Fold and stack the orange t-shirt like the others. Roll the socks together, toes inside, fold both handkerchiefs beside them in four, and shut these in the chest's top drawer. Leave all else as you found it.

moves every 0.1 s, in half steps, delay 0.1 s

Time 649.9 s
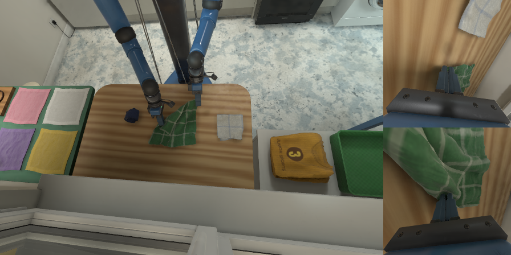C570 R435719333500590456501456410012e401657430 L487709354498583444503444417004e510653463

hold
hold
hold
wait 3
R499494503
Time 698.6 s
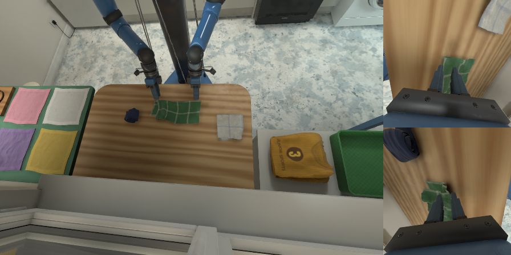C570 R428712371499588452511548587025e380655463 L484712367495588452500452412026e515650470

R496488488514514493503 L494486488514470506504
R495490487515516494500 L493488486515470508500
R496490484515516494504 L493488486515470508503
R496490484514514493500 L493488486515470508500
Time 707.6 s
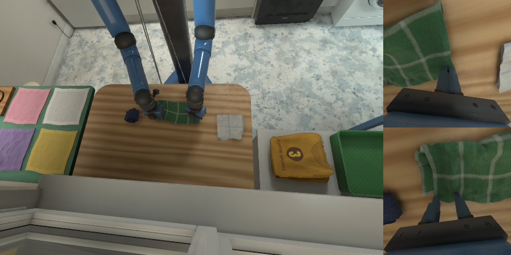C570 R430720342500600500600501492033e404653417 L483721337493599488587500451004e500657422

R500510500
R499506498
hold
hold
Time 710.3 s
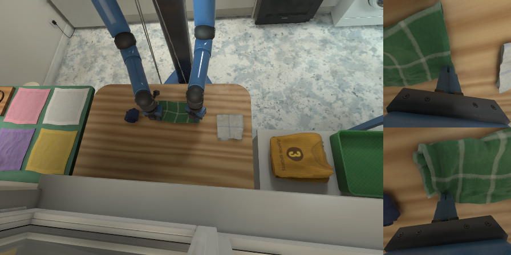C570 R430722342500600500600500492002e404653417 L483721337493599488587500451004e500657422

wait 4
R501500502
R504494503499500498500
R506486504498498496500
R508478503495496496500
R513470503495494494500
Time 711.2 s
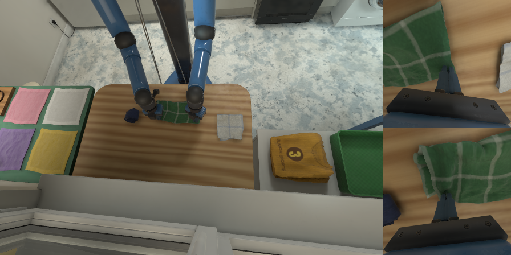C570 R431720343501600499600499493002e404654418 L483721337493599488587500451004e500657422

R516466505495494494500
R516466505493494495500
R516466505492494493500
R516466505494494492500
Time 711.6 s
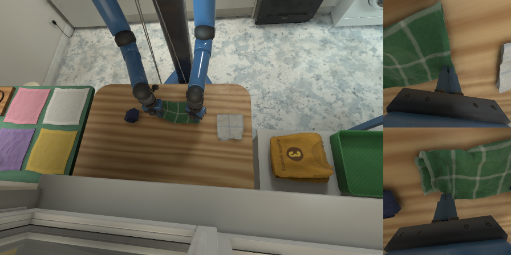C570 R434712343506600493600494498002e403655422 L483721337493599488587500451004e500657422

R514466506495494494500
R514464506495494494500
R516466505495494494500
R516466505494494492500
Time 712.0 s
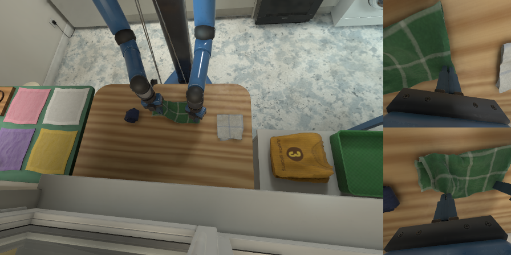C570 R437705345511599489599489503002e402656425 L483721337493599488587500451004e500657422

R516466505494494492500
R513470504495494494500
R511476503495496496500
R508482503496498497500
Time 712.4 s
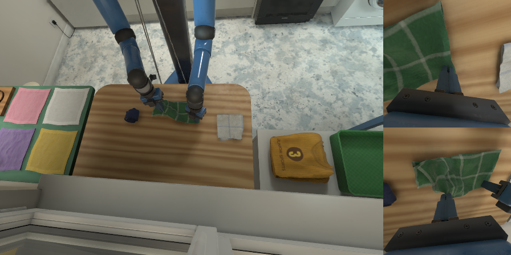C570 R440698346517597485598484508002e401656427 L483721337493599488587500451004e500657422

R505490502499498498500
R503496501
hold
hold
hold
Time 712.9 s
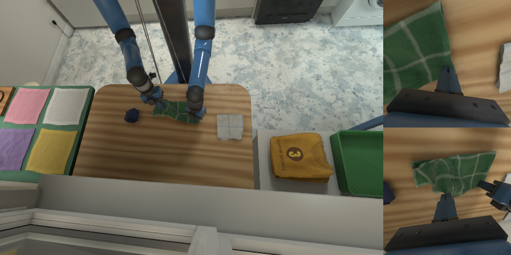C570 R441696346518597484598483509002e401656428 L483721337493599488587500451004e500657422

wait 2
R501500502498500501500
R503500505496502500500
R506498512496504500500
R508498516494504501500
R510498520493506504500
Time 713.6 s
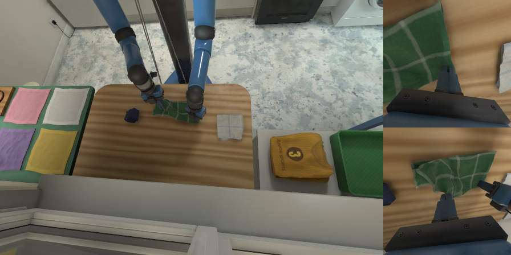C570 R442696348517597482598484508002e401657430 L483721337493599488587500451004e500657422

R513498525491508505500
R514498527488508504500
R514500527488508504500
R513498525490510503500
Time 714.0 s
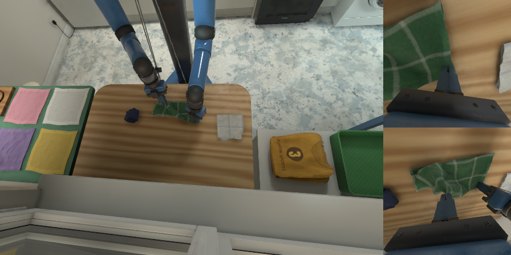C570 R445695353513596474599487503002e399657436 L483721337493599488587500451004e500657422

R513498525490510503500
R514500527490508503500
R514498527490508503500
R512498528490508503500
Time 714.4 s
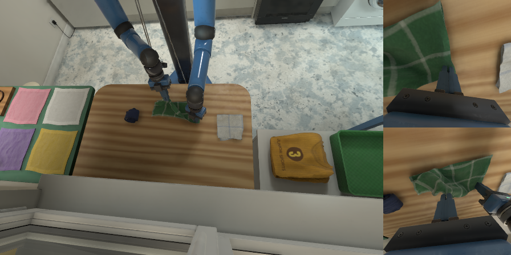C570 R448695358509594466599490497002e397658441 L483721337493599488587500451004e500657422

R514498527490508503500
R513498525491508505500
R513498525491508505500
R512498523490508503500
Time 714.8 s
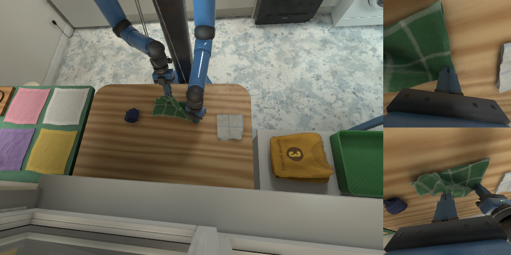C570 R450695364503591458599492492002e394658445 L483721337493599488587500451004e500657422

R507498519492506502500
R505500513496504502500
R504500507498502501500
R502500504498502501500
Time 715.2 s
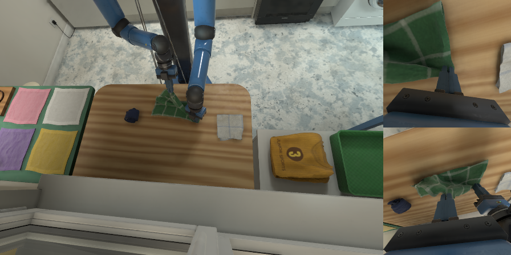C570 R452694369500588453599494488002e392658446 L483721337493599488587500451004e500657422

hold
hold
hold
R497504499502500499500
R496510500504502498500
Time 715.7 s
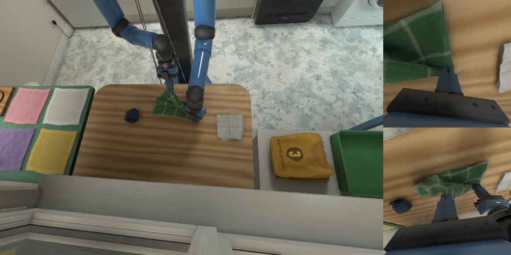C570 R453694369499588453599494487002e392658446 L483721337493599488587500451004e500657422

R494516501506504499500
R493520504509504500500
R490526503511504499500
R488530504510506497500
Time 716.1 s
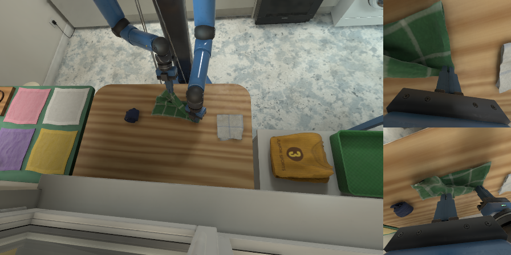C570 R451698369499590457599494484002e392658446 L483721337493599488587500451004e500657422

R487530505512508496500
R486530503513506498500
R485528497513504498500
R483526493513504498500
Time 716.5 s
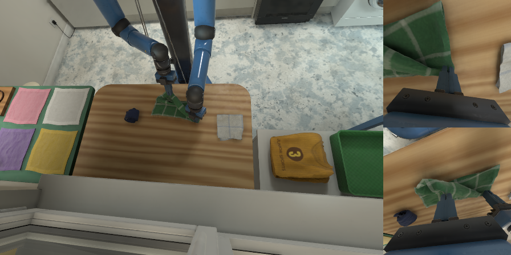C570 R448704370499594465598494479002e392658446 L483721337493599488587500451004e500657422

R483522489513502498500
R482520487512500501500
R482518482512498501500
R481516481511498499500
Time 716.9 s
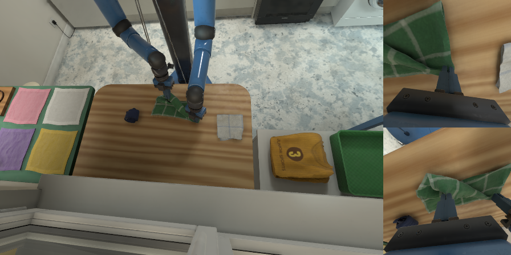C570 R445710368499596474597495477002e394658445 L483721337493599488587500451004e500657422

R482516478511498499500
R482516478512498501500
R482514478512498501500
R484512477512498501500
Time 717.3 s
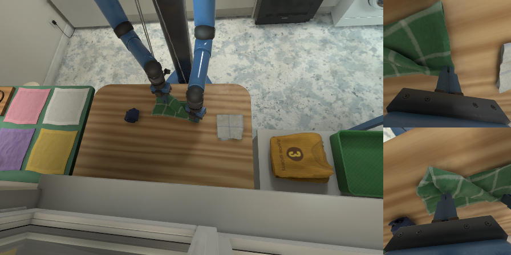C570 R441713363500598482598496479002e397658441 L483721337493599488587500451004e500657422

R486510473509498500500
R486510473507496501500
R488508472508496503500
R488506472508498503500
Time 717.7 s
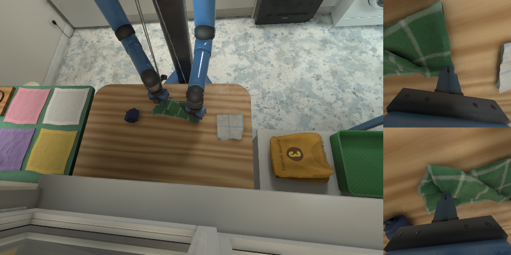C570 R437716358500599489598498481002e400657435 L483721337493599488587500451004e500657422

R490504476507498501500
R492504480507496501500
R494504485
R496502488
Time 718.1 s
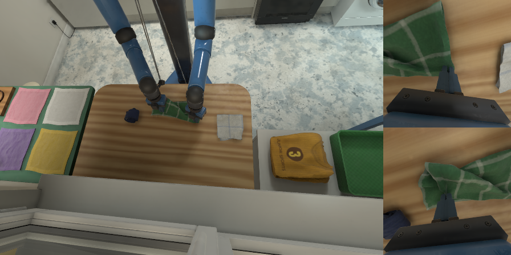C570 R435717353499600496599500483002e402656428 L483721337493599488587500451004e500657422

R497502495
hold
hold
hold
R499498498502500504500
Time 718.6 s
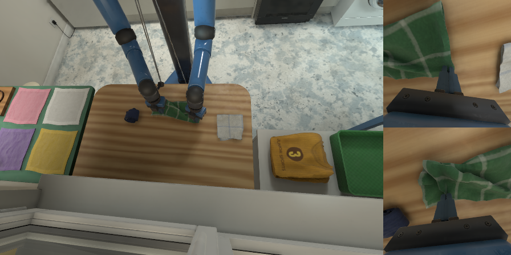C570 R434718351499600496599500483002e402656427 L483721337493599488587500451004e500657422

R499498498502500508500
R499496498502500513500
R498496496503500519500
R497492495504500525500
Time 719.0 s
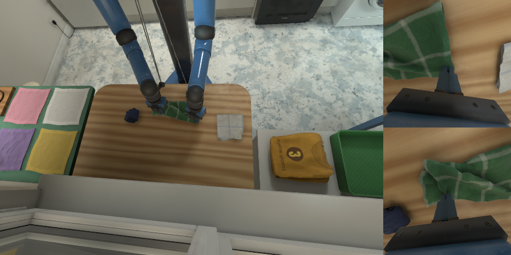C570 R434717351494600497598506484002e404655425 L483721337493599488587500451004e500657422

R495492496506500529500
R496492497504500529500
R496490497504500529500
R495490496504500529500
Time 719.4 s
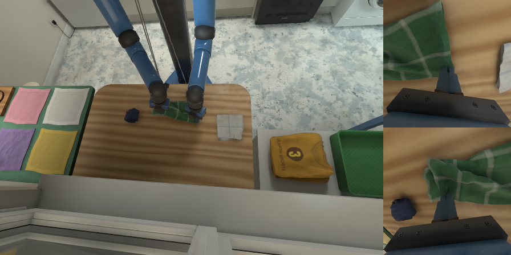C570 R433716350474597500595526484002e409653419 L483721337493599488587500451004e500657422

R497490495504500529500
R498490496505502527500
R498490496504502521500
R498494496503500514500
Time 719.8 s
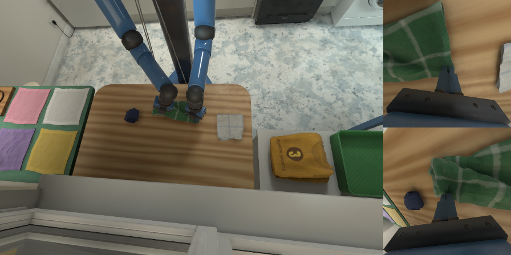C570 R432714349454589504587546485002e416650413 L483721337493599488587500451004e500657422

R497496499503500510500
R498498501500500504500
hold
R500500500
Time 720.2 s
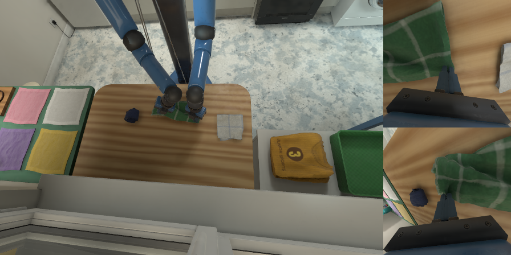C570 R432713349447585505583553485002e418648410 L483721337493599488587500451004e500657422

hold
hold
R500502500
R500506500502500499500
R500510500501500497500
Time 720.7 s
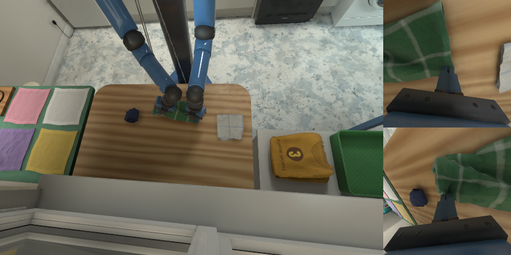C570 R432713349447585505584553485002e418648410 L483721337493599488587500451004e500657422

R499514498502500495500
R500520500502502495500
R502522499501502493500
R499520498502502490500
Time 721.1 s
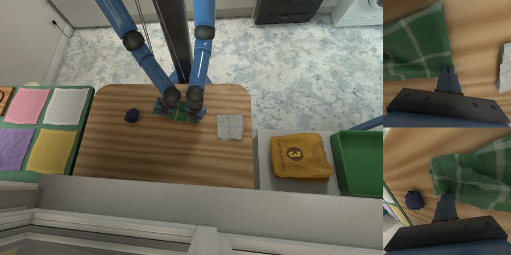C570 R432717349450587506585550485002e418648410 L483721337493599488587500451004e500657422

R499518498501502488500
R502514499499500480500
R503508501495500473500
R501506502496502471500
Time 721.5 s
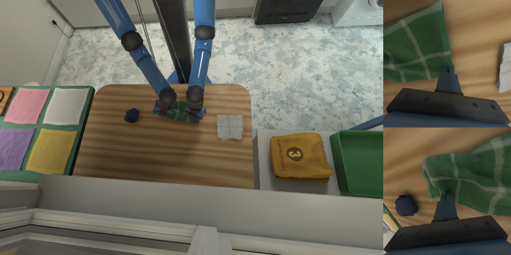C570 R432720348462592506591539484002e415649411 L483721337493599488587500451004e500657422

R502506499496502471500
R504504498495502469500
R504504498493500470500
R502504499495500473500
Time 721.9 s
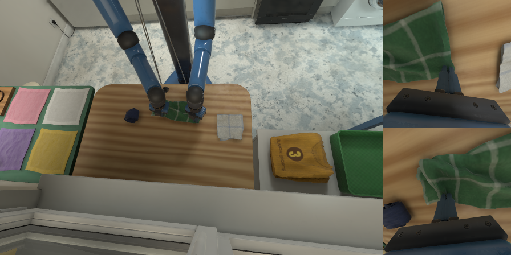C570 R433721348484599503597516482002e408653417 L483721337493599488587500451004e500657422

R501504502495500478500
R500504500496500484500
R500502500500500491500
R500502500500500496500
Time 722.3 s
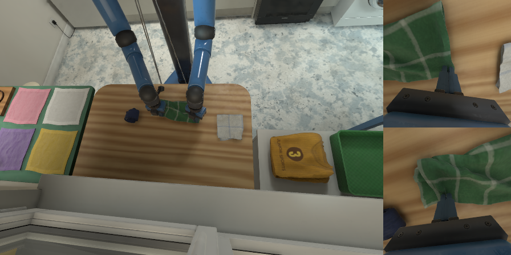C570 R433722348499600500598501482002e404655422 L483721337493599488587500451004e500657422

hold
hold
R498502501501500502510
R496502502501500502513
R494502501
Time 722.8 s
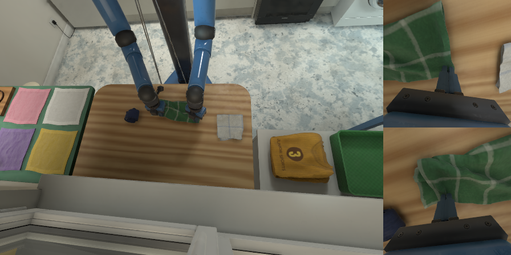C570 R433722348500600500598500482002e403655422 L483721337493599488587500451004e500657422

R487502502500500500528
R486502503
R484502504500500500515
R486502503
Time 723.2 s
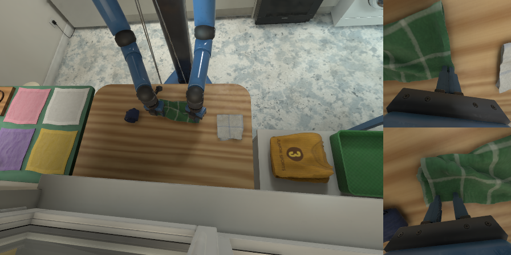C570 R431722349500600500598500482029e403655423 L483721337493599488587500451004e500657422

R487502502500500500503
R491502500
R494502501
hold
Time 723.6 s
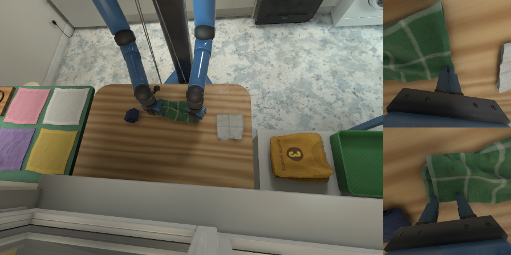C570 R428722349500600500598500482043e402656424 L483721337493599488587500451004e500657422

hold
hold
R498496501
R498492501500498500500
R500486500500496500500
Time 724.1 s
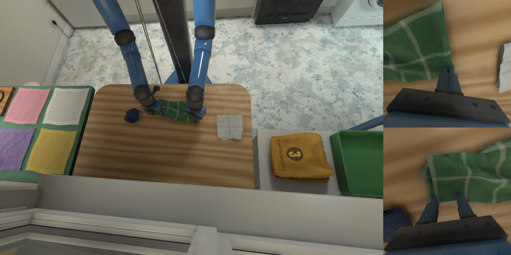C570 R428721349500600500598500482043e401656425 L483721337493599488587500451004e500657422

R500482500500494500503
R499480503500490500500
R500480504501486502500
R500484504500478500500
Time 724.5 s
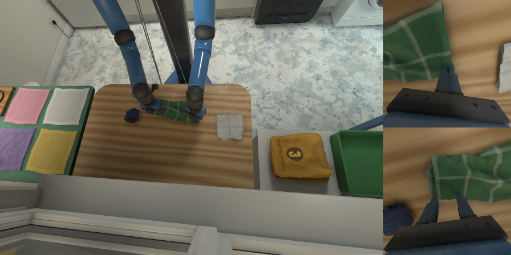C570 R427718350500600500599500487043e401656425 L483721337493599488587500451004e500657422

R500488504500472500500
R499492507500468500500
R499494507500466500503
R499496507500468500500
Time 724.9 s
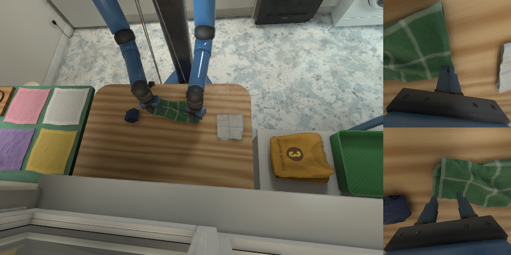C570 R427715351500600500600500507046e401656427 L483721337493599488587500451004e500657422

R500496509501468502500
R500496509501468502500
R499494507500468500500
R499494507500466500500
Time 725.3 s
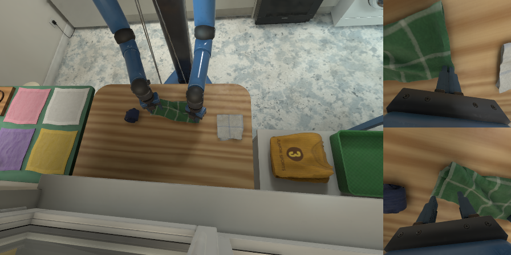C570 R427714353499600500595501531049e400656428 L483721337493599488587500451004e500657422

R499496507500466500503
R499496507500468500500
R497496508500468500505
R498496510502468499500
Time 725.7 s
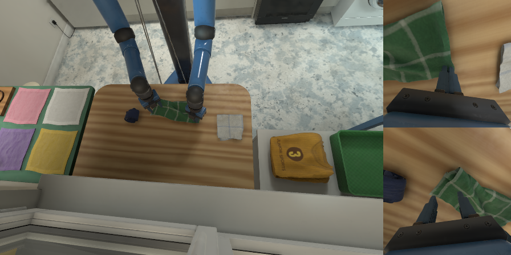C570 R427713355500600499584501554049e400657430 L483721337493599488587500451004e500657422

R500496509502468499505
R499494507500468500500
R499494507500468500500
R499496507500468500500
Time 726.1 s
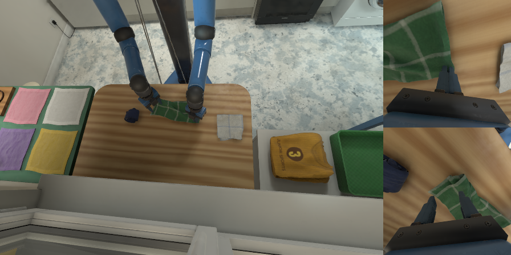C570 R427712356500600500568500573055e399657431 L483721337493599488587500451004e500657422

R499496507500466500500
R499494507500466500503
R500494509500468500500
R500496509500468500500
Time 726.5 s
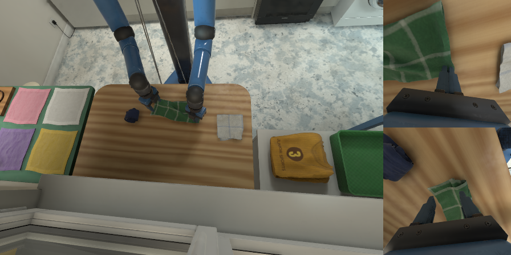C570 R427711358500600500547500588058e399657433 L483721337493599488587500451004e500657422

R499496507500468500500
R498496505500472500500
R500496504501478502500
R500498504501484502500
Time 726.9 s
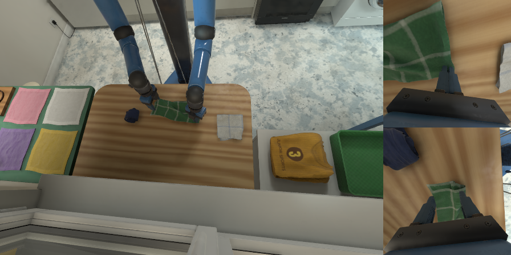C570 R426710360500600500525500597058e398657434 L483721337493599488587500451004e500657422

R501498502500490500500
hold
hold
R498500501500500500500
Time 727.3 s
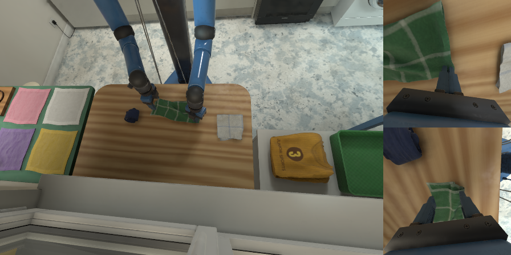C570 R427710360500600500517500599058e398657435 L483721337493599488587500451004e500657422

hold
hold
R498502501500502500500
R495506503500506500492
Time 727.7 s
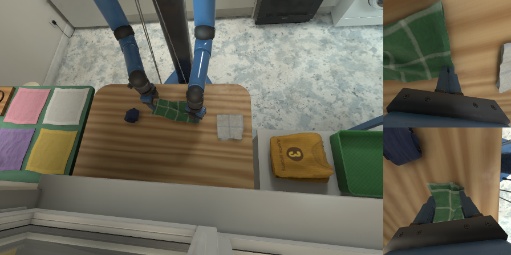C570 R426710361500600500517500599058e398657435 L483721337493599488587500451004e500657422

R490512507500512500500
R486518512500516500483
R482524514500520500500
R480526515500524500496
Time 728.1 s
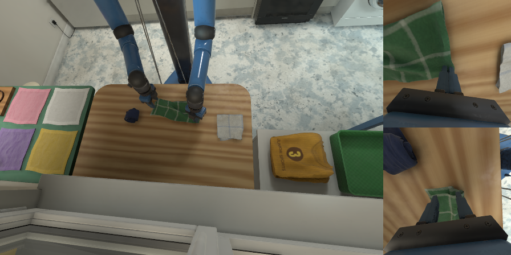C570 R424713362500600500526500596041e397658437 L483721337493599488587500451004e500657422

R484524513500520500500
R490522507500512500500
R495520503
R498520501
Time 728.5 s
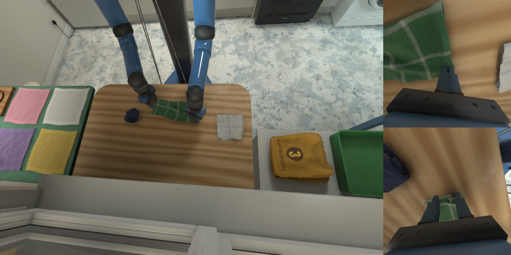C570 R421718365500600500538500592038e396658440 L483721337493599488587500451004e500657422

R500518500
R500514500
R502508499
R502506499
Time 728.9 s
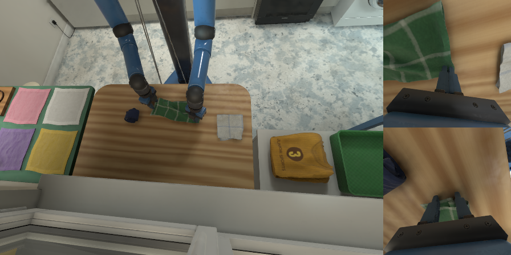C570 R421722365500600500538500592038e396658440 L483721337493599488587500451004e500657422

hold
hold
R499502503500500500503
R499502503500498500508
R500502504500496500500
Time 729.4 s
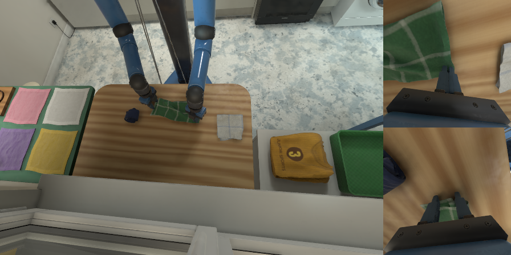C570 R421722365500600500538500592038e396658440 L483721337493599488587500451004e500657422

R499502507500494500517
R500502509500492500500
R501502511501490502526
R501502511501490502500
